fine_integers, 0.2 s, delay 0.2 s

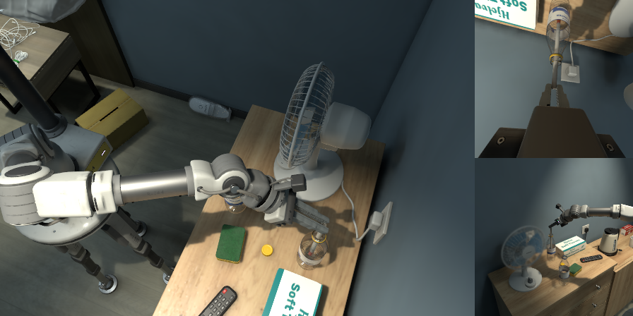R 757 60 277, 76 14 -64, -18 98 0, 10. Camera 721 -240 1032, -22 44 -87, 93 37 -4
75697,6014,27664,-2033,22582,966,1016

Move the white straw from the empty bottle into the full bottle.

75719,5973,23645,-2045,22592,974,949
